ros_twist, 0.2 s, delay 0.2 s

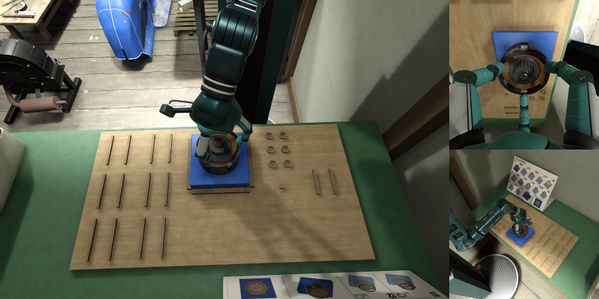R 378 2 956, 0 0 -100, -97 24 -1, 79, tips 0 -46 152, 42 24 152, -43 25 153. Base. Camera 645 93 1450, -45 -12 -89, -24 97 -1

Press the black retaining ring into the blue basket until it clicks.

twist: {linear: {x: -0.005, y: 0.005, z: -0.012}, angular: {x: 0.00, y: 0.04, z: 0.00}}
gripper: {position: 0.065}
thumb: {thumb_x: 0.000, thumb_y: 0.000, thumb_z: 0.000}
index: {index_x: 0.000, index_y: 0.000, index_z: 0.000}
middle: {middle_x: 0.000, middle_y: 0.000, middle_z: 0.000}
cmd_vel: {linear: {x: 0.000, y: 0.000}, angular: {z: 0.00}}
